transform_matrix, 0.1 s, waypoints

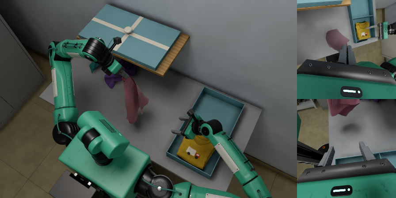R 392 -156 258, 0 77 -64, 100 0 0, 69. L 390 109 506, 25 -36 -90, -37 -89 26, 2. Base. Camera -96 -393 1452, 39 32 -86, 52 -85 -8
right matrix: -0.005 1.000 -0.002 0.392 0.643 0.005 0.766 -0.156 0.766 0.002 -0.643 0.258; gripper: 0.069
left matrix: 0.894 -0.370 0.252 0.390 -0.267 -0.893 -0.363 0.109 0.360 0.257 -0.897 0.506; gripper: 0.002
base: 0.000 0.000 0.000

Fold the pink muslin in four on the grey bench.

right matrix: -0.001 1.000 -0.003 0.391 0.644 0.003 0.765 -0.156 0.765 -0.001 -0.644 0.258
left matrix: 0.901 -0.354 0.249 0.390 -0.252 -0.897 -0.364 0.109 0.352 0.265 -0.898 0.505; gripper: 0.000
